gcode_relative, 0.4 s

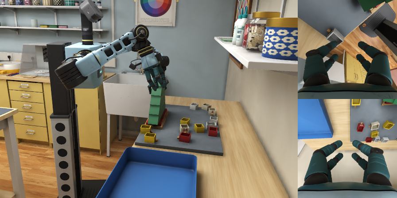R 424 -441 1180, 40 -12 -91, 30 95 0, 22, tips 18 -19 131, 19 20 131, -19 19 131, -19 -19 131. L 463 112 990, -12 19 -97, -85 -52 1, 48, tips 19 32 131, 19 -32 131, -19 -32 131, -19 32 131. Base. Camera 322 -1400 1417, 6 95 -30, 100 -5 2

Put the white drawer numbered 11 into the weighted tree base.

T1 G91 G1 X0.3 Y0.1 Z-0.1 A0.0 B0.0 C0.0 S22.5
T2 G91 G1 X45.3 Y12.9 Z-19.6 A0.3 B0.2 C27.5 S48.0
